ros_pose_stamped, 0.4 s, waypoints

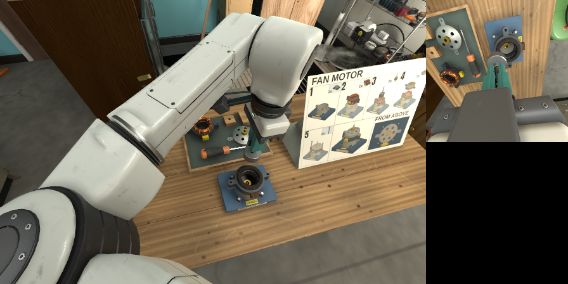R 732 32 208, -1 0 -100, -100 -3 1, 8. Base. Head -12 56. Camera 512 181 575, 55 -11 -83, -20 -98 0
pose: {position: {x: 0.7317, y: 0.0322, z: 0.2079}, orientation: {x: 0.716, y: -0.698, z: -0.002, w: 0.002}}
gripper: {position: 0.0075}
base: {forward: 0.0000, left: 0.0000, turn_left: 0.000}
head: {pan: -0.204, tilt: 0.973}

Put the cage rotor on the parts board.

pose: {position: {x: 0.8755, y: 0.0131, z: 0.1785}, orientation: {x: 0.719, y: -0.695, z: 0.000, w: 0.001}}
gripper: {position: 0.0000}
head: {pan: -0.203, tilt: 0.973}
